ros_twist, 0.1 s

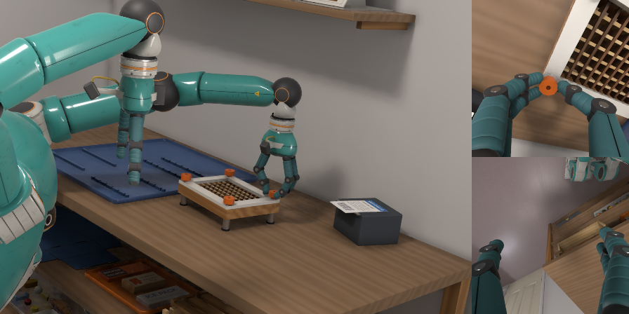R 292 -329 270, 0 0 -100, 0 100 0, 126, tips 0 -75 146, 12 74 147, -12 74 147. L 674 135 84, 0 0 -100, -71 70 0, 19, tips 0 18 146, 12 -18 147, -12 -19 147. Base. Camera 177 -1576 637, 22 94 -26, 97 -20 11

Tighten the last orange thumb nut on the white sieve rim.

right_twist: {linear: {x: 0.000, y: 0.000, z: 0.000}, angular: {x: 0.00, y: 0.00, z: 0.00}}
right_gripper: {position: 0.126}
right_thumb: {thumb_x: 0.000, thumb_y: 0.000, thumb_z: 0.000}
right_index: {index_x: 0.000, index_y: 0.000, index_z: 0.000}
right_middle: {middle_x: 0.000, middle_y: 0.000, middle_z: 0.000}
left_twist: {linear: {x: 0.000, y: 0.000, z: 0.000}, angular: {x: 0.00, y: 0.00, z: 0.00}}
left_gripper: {position: 0.002}
left_thumb: {thumb_x: 0.000, thumb_y: -0.178, thumb_z: -0.081}
left_index: {index_x: 0.000, index_y: 0.080, index_z: -0.046}
left_middle: {middle_x: 0.000, middle_y: 0.139, middle_z: -0.046}
cmd_vel: {linear: {x: 0.000, y: 0.000}, angular: {z: 0.00}}
